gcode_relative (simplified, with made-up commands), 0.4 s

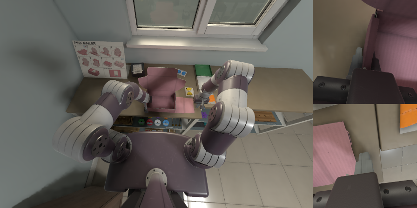R 419 -301 21, 0 -3 -100, -3 -100 3, 0. L 449 104 22, 45 2 -89, -2 -100 -3, 14. Base. Camera 7 2 751, 49 3 -87, 5 -100 0

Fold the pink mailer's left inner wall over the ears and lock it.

T1 G91 G1 X0.6 Y-0.7 Z-7.7 A0.0 B0.0 C0.0 S0.3
T2 G91 G1 X0.0 Y0.0 Z0.0 A0.0 B0.0 C0.0 S7.1
